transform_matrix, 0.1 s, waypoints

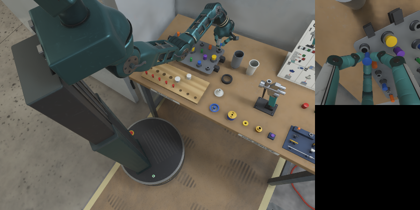R 641 137 85, -1 0 -100, -88 48 1, 14, tips 0 -16 152, 13 7 152, -13 8 152. Base. Camera 44 -425 981, 11 43 -90, 86 -49 -13
matrix: -0.479 -0.878 -0.010 0.641 -0.878 0.479 0.000 0.137 0.004 0.009 -1.000 0.085; gripper: 0.014; thumb: 0.000 -0.016 0.152; index: 0.013 0.007 0.152; middle: -0.013 0.008 0.152
base: 0.000 0.000 0.000

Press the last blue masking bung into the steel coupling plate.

matrix: -0.477 -0.879 0.003 0.651 -0.879 0.477 -0.004 0.141 0.002 -0.005 -1.000 0.085; gripper: 0.000; thumb: 0.000 -0.009 0.148; index: 0.001 0.001 0.146; middle: -0.003 0.001 0.147
base: 0.000 0.000 -0.001
